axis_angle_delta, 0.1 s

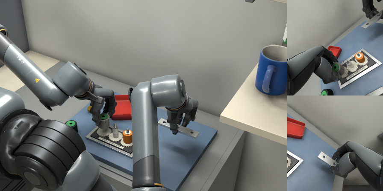R 542 -278 119, 0 0 -100, 100 -8 0, 19, tips 16 27 123, 25 63 125, 6 63 124, -14 43 56. L 500 -51 96, 0 0 -100, -100 6 0, 31, tips 17 -20 123, 25 -68 124, 6 -67 124, -13 -40 61. Camera -315 -601 885, 72 37 -59, 46 -89 1

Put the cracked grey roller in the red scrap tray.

right position: 0.0 0.0 0.0; gripper: 0.4; thumb: 0.2 1.4 -0.3; index: -0.1 -0.7 -0.2; middle: 0.0 -0.7 -0.3; ring: 0.0 0.0 0.0
left position: -0.1 0.0 2.3; rotation: 0.72 0.39 -0.58 0.1; gripper: 1.6; thumb: 0.1 -1.0 -0.2; index: -0.1 0.6 -0.2; middle: 0.0 0.4 -0.2; ring: 0.0 0.0 -0.2
